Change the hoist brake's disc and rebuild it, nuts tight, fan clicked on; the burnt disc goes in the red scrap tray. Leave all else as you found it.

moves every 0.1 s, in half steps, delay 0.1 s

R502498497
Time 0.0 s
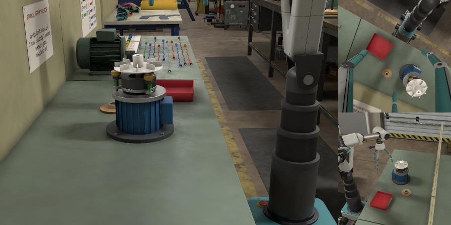C519 R506532604500600500498500400175t500404700i583548700m417548700e546446682

R497504505t500506500i495497500m505497500
R490510518t500512500i490494500m510494500
R478522538500498500500t500512500i490494500m510494500
R466534559t500511500i491495500m509495500
R455546576t500511500i490495500m510495500
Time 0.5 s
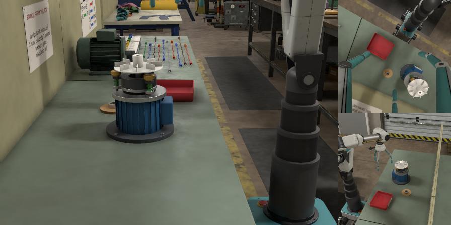C519 R504534607500600500498500400153t500417700i572542700m428542700e545449686

R447552587502496501500t500511500i491495500m509495500e486560566
R443556592t500511500i491495500m509495500e485570570
R442558596502496501500t500511500i491494500m509494500e485576570
R445556593t500511500i491494500m509494500e486580569
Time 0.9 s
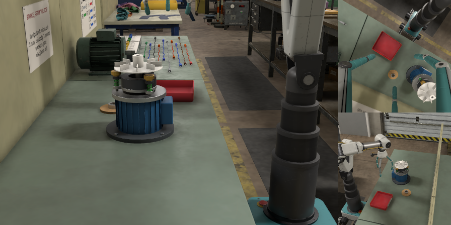C519 R495542621500600500500500400125t500432700i560535700m440535700e543459697

R449552587t500511500i490494500m510494500e492572560
R457544572502498501500t500511500i490495500m510495500
R466534556502498501500t500511500i490495500m510495500
R479520537t500512500i490494500m510494500
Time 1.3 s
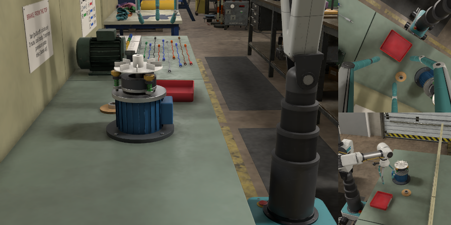C519 R486551635500600500501500400096t500447700i547527700m453528700e542468704

R490510518t500512500i490494500m510494500
Rt500512500i490494500m510494500
Rt500512500i489494500m511494500
Rt500513500i489494500m511494500
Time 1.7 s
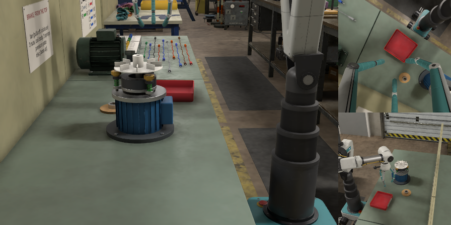C519 R484553639500600500502500400065t500463700i535520700m465520700e542469706

Rt500506500i490494500m510494500
Rt500504500i495497500m505497500
Rt500504499i496498499m504498499
R502496497t500501500i499499500m501499500
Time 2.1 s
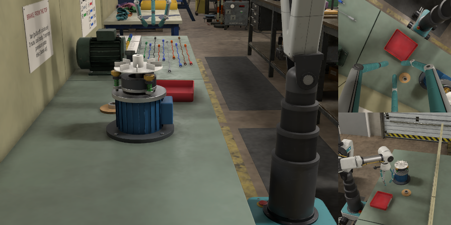C519 R484553639500600500502500400042t500473700i524514700m476514700e542469705

R503494495
Rt500499500
hold
hold
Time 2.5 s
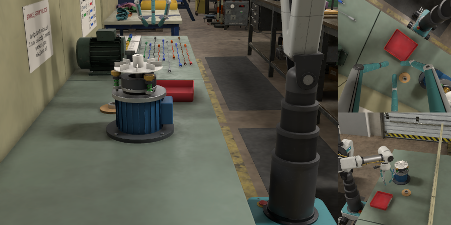C519 R484553638500600500502500400040t500474699i523513700m477513700e542469705

hold
B500502500
B501510501
B501521501
B502532501
